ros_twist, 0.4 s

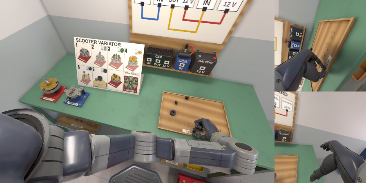R 339 -410 1130, 46 15 -87, 81 -46 36, 96, tips 15 -12 123, 21 106 124, 4 106 125, -13 107 122, -28 104 102. L 402 -183 829, 10 49 -87, -99 15 -3, 10, tips 14 -26 124, 16 -59 126, 6 -43 74, -10 -40 66, -21 -39 59. Base. Head 18 52. Camera 104 20 1422, 59 19 -78, 31 -95 0

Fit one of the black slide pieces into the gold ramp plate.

right_twist: {linear: {x: 0.000, y: -0.001, z: 0.000}, angular: {x: 0.00, y: 0.00, z: 0.00}}
right_gripper: {position: 0.096}
right_thumb: {thumb_x: 0.000, thumb_y: 0.000, thumb_z: 0.000}
right_index: {index_x: 0.000, index_y: 0.000, index_z: 0.000}
right_middle: {middle_x: 0.000, middle_y: 0.000, middle_z: 0.000}
right_ring: {ring_x: 0.000, ring_y: 0.000, ring_z: 0.000}
right_little: {little_x: 0.000, little_y: 0.000, little_z: 0.000}
left_twist: {linear: {x: 0.001, y: 0.048, z: 0.048}, angular: {x: 0.00, y: 0.00, z: 0.00}}
left_gripper: {position: 0.000}
left_thumb: {thumb_x: 0.003, thumb_y: -0.036, thumb_z: -0.009}
left_index: {index_x: 0.004, index_y: 0.027, index_z: -0.011}
left_middle: {middle_x: 0.002, middle_y: 0.000, middle_z: -0.005}
left_ring: {ring_x: 0.000, ring_y: 0.002, ring_z: -0.007}
left_little: {little_x: -0.001, little_y: 0.000, little_z: -0.007}
cmd_vel: {linear: {x: 0.000, y: 0.000}, angular: {z: 0.000}}
head: {pan: 0.00, tilt: 0.00}
